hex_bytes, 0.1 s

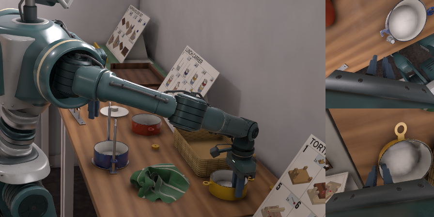R 289 783 1396, 1 100 1, -31 -1 95, 16. L -193 687 1705, 0 100 1, -42 1 -91, 16. Base. Camera 1668, 3 35 93, 100 -8 0

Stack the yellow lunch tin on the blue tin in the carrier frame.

800800800800800800FFF800800800800800800D9C800800800
